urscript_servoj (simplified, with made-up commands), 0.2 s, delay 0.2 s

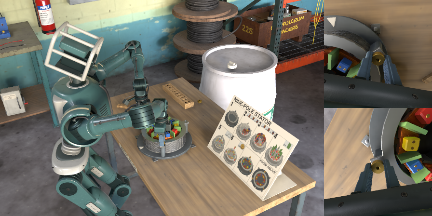R joints 118 30 -122 116 -74 65 92, 389 -107 99, 0 0 -100, 29 96 0, 24. L joints 107 36 -107 131 96 -76 -83, 311 104 99, 0 0 -100, -8 100 0, 24. Torso joints 381. Base. Camera 279 -1450 1130, 7 85 -53, 99 -12 -5
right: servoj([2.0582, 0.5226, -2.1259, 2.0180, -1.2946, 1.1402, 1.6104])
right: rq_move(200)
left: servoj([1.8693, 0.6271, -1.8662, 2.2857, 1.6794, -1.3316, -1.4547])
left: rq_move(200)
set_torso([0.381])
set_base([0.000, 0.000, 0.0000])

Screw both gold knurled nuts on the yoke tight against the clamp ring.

right: servoj([2.1366, 0.4686, -2.2207, 2.0197, -1.2208, 1.0596, 2.5310])
right: rq_move(255)
left: servoj([1.8357, 0.6267, -1.8399, 2.2849, 1.6618, -1.3542, -2.3978])
left: rq_move(255)
set_torso([0.382])
set_base([0.000, 0.000, 0.0001])
